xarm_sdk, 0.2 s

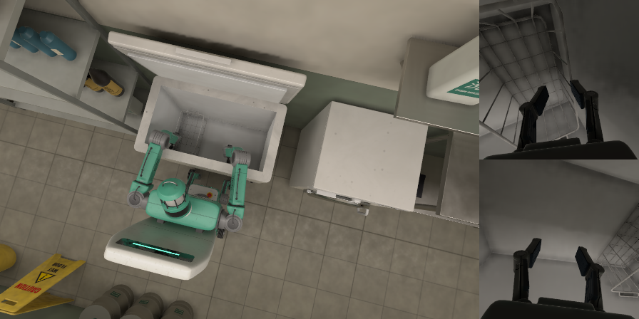R 486 -117 206, 18 7 -98, 1 100 7, 60. L 489 325 193, 17 25 -95, 1 97 26, 40. Base. Camera 241 -299 2174, 10 4 -99, 23 -97 -2
right.set_servo_cartesian([485.6, -117.0, 205.7, 175.7, 10.2, 178.8])
right.set_gripper_position(440)
left.set_servo_cartesian([489.4, 324.6, 192.8, 164.9, 9.4, 177.1])
left.set_gripper_position(292)
base.move(0.0, 0.0, 0.0)

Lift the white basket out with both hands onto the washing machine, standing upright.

right.set_servo_cartesian([485.6, -117.0, 205.1, 175.6, 10.2, 178.8])
left.set_servo_cartesian([489.3, 327.2, 190.1, 164.8, 9.4, 177.1])
base.move(-0.1, 0.0, 0.0)
